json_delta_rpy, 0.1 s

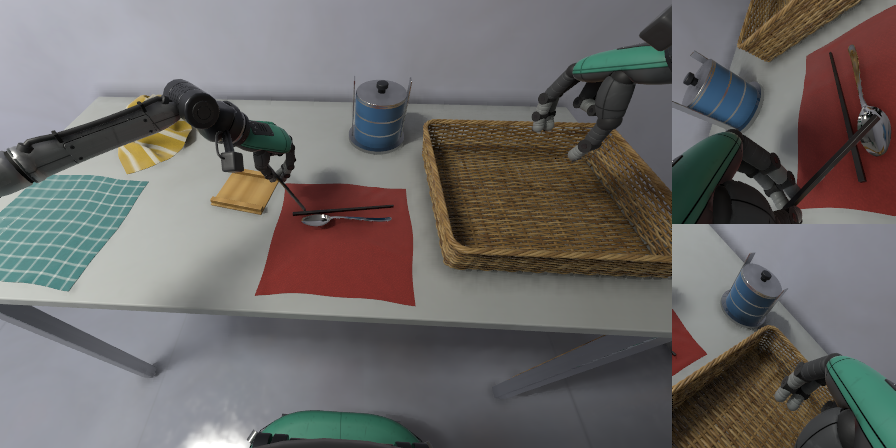R 488 -286 242, 0 0 -100, 96 26 0, 51, tips 15 14 124, 24 80 125, 6 80 126, -10 40 66, -22 39 60. L 573 151 73, 15 10 -98, -53 85 0, 2, tips 15 -37 125, 23 -55 125, 7 -53 126, -10 -41 58, -22 -41 52. Base. Head 3 46. Camera 124 4 490, 62 4 -79, 5 -100 -1

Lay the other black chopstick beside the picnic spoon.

{"left": {"position": {"x": -2.1, "y": -6.8, "z": -0.4}, "rotation": {"roll": 0.0, "pitch": -0.2, "yaw": 2.8}, "grip": 0.00}}
